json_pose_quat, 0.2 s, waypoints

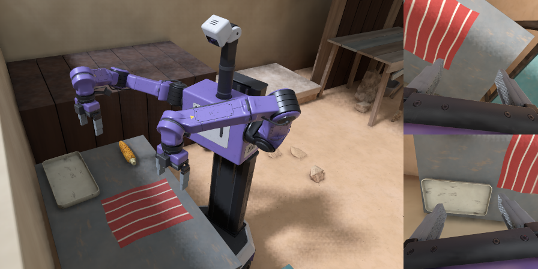R 483 -334 284, 0 0 -100, 0 100 0, 94. L 475 114 286, 0 0 -100, 0 100 0, 94. Base. Camera 1018 642 993, -65 -50 -57, -64 77 6
{"right": {"position": [0.483, -0.334, 0.284], "rotation": [0.000, 0.000, 1.000, 0.000], "gripper": 0.094}, "left": {"position": [0.475, 0.114, 0.286], "rotation": [0.000, 0.000, 1.000, 0.000], "gripper": 0.094}, "base": [0.000, 0.000, 0.000]}

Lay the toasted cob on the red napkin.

{"right": {"position": [0.483, -0.335, 0.285]}, "left": {"position": [0.475, 0.113, 0.285]}}
